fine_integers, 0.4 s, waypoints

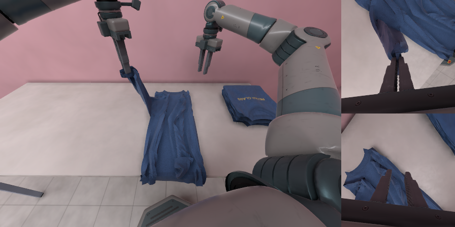R 643 -470 1038, -1 0 -100, -98 -20 1, 32. L 622 -57 1132, 0 0 -100, -96 -27 0, 5. Base. Head -24 46. Camera 130 -35 1344, 63 -28 -72, -41 -91 0
64251,-47023,103828,24277,-19900,-117,3159,62202,-5674,113185,-24970,19011,-21,494,0,0,0,-4205,7983

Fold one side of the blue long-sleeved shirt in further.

65161,-47898,102793,23499,-20838,-38,3159,56318,-12624,113163,-26170,17340,-8,0,17,6,-4,-4203,7983
